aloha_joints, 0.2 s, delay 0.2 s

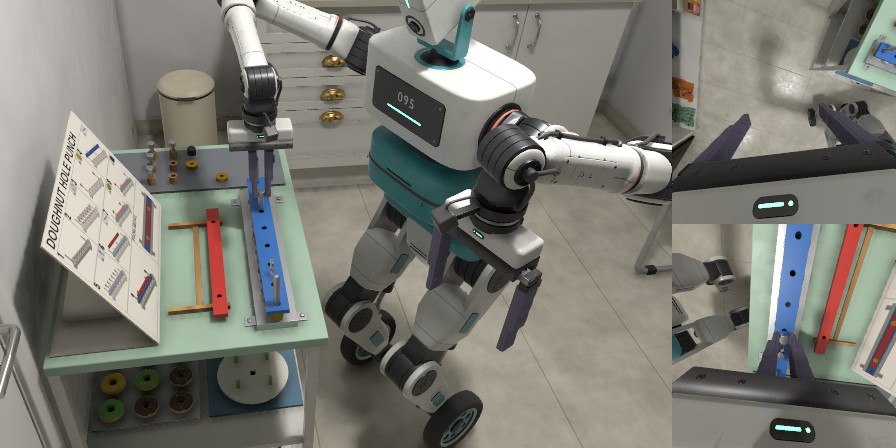R joints 119 40 -115 117 -72 76 6, 391 -160 112, 0 0 -100, 89 -45 0, 17. L joints 148 59 -130 80 114 -108 14, 430 449 300, 0 0 -100, 0 -100 0, 128. Torso joints 297. Base. Camera 998 816 972, -50 -59 -64, -79 61 6
[2.591, 1.037, -2.267, 1.389, 1.989, -1.877, 0.243, 1.00, 2.079, 0.702, -1.999, 2.036, -1.259, 1.334, 0.111, 0.13, 0.297, 0.000, 0.000, 0.000]

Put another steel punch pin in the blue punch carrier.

[2.591, 1.037, -2.267, 1.389, 1.989, -1.877, 0.243, 1.00, 2.046, 0.700, -2.017, 2.044, -1.299, 1.305, 0.123, 0.10, 0.297, 0.000, 0.000, 0.000]
